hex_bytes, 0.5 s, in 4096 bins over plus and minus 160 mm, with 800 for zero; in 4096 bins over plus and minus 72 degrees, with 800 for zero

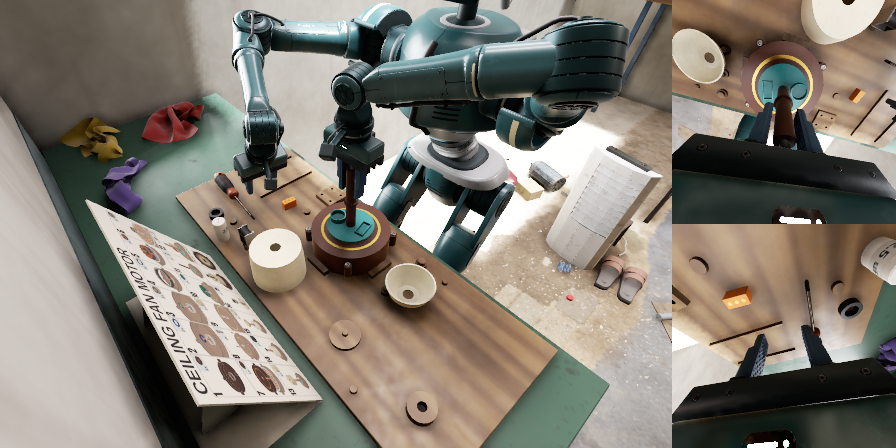R -192 577 714, -20 93 31, -84 0 -55, 48. L 25 475 576, -1 100 1, -71 -2 70, 30. Base. Camera 1485, -1 71 71, 100 1 0

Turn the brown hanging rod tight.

8008008008008008009088027FE90C7FB8056A2B90800800800
